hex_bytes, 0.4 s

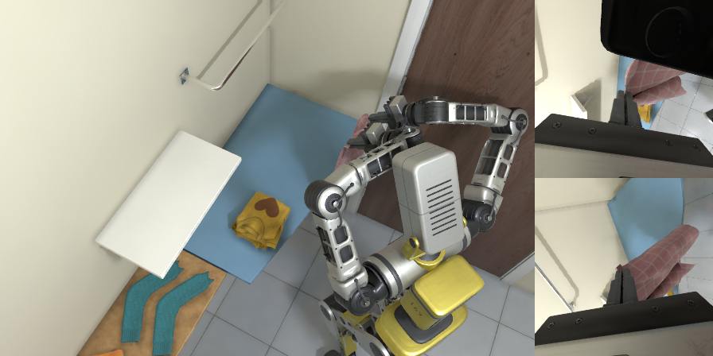R 323 1168 894, -65 65 40, 50 76 -41, 1. L 252 1176 808, -62 65 44, 51 76 -41, 2. Base. Camera 1554, 0 86 50, 100 0 0

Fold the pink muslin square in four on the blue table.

8456197D4994893850FFF84E5E681E99F89B858FFF800800800
